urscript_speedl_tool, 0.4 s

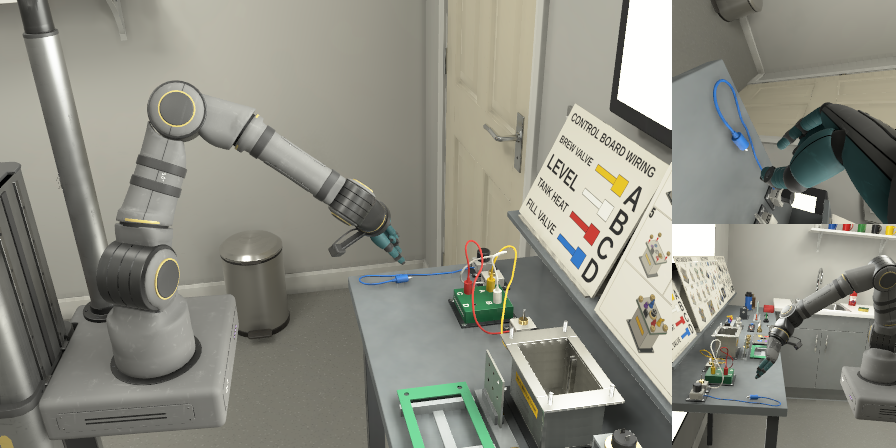R 82 640 1146, 53 85 4, -5 -1 100, 15, tips 13 20 105, 13 59 105, 6 36 62. Base. Camera 718, -3 45 89, 100 6 0

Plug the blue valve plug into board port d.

speedl(in_tool([0.057, 0.035, 0.067, -0.12, -0.07, -0.24]), a=5)
rq_move(207)
set_thumb([0.000, 0.000, 0.000])
set_index([0.000, 0.000, 0.000])
set_middle([0.000, 0.000, 0.000])
set_base([0.000, 0.000, 0.000])
